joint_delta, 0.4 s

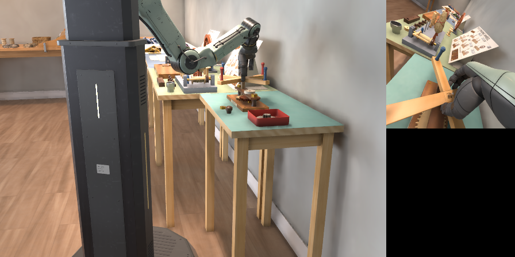R joints 45 29 88 29 -94 -46, 585 -351 917, -2 0 -100, 99 16 -2, 49, tips 20 22 148, 30 90 150, 8 90 150, -13 52 67. Torso joints 650. Base. Camera -1243 -601 1216, 92 25 -29, 26 -97 -1

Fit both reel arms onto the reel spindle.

R483463562423547654485t503531492i500486498m498483495r500500500 B500500500
